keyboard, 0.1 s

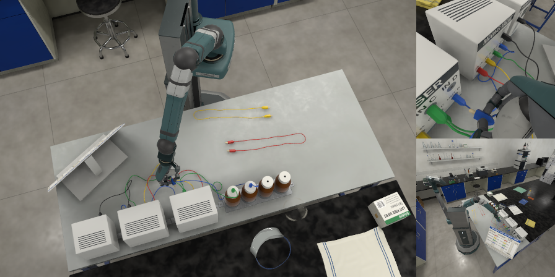R -206 1842 616, 49 86 -14, -84 42 -35, 3, tips 18 34 107, 18 58 108, 6 45 62. Base. Camera 1943, -3 91 41, 100 3 0

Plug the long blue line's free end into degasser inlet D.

> d1 f1 s7 k2 e3 l1 x3
